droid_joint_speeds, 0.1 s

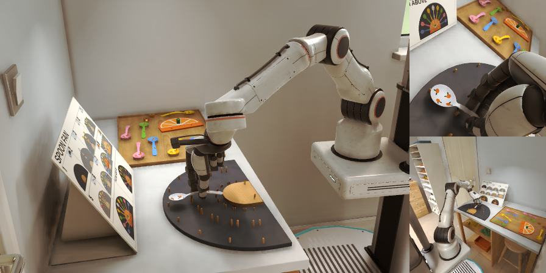R joints -37 42 66 -68 109 87, 640 279 55, 0 -1 -100, 19 -98 1, 7, tips 21 52 176, 33 81 178, 9 80 178, -14 61 80, -31 60 72. Torso joints 387. Base. Camera 732 1252 627, -10 -91 -39, -99 12 -2

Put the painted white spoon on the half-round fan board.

[0.00, 0.02, 0.06, 0.04, -0.09, 0.08, 1.00, 0.000, 0.000, 0.000, 0.000, 0.000, 0.000, 0.000, 0.000, 0.000, 0.000, 0.000, 0.000, 0.000, 0.000, 0.000, 0.000, 0.000, 0.000, 0.00]
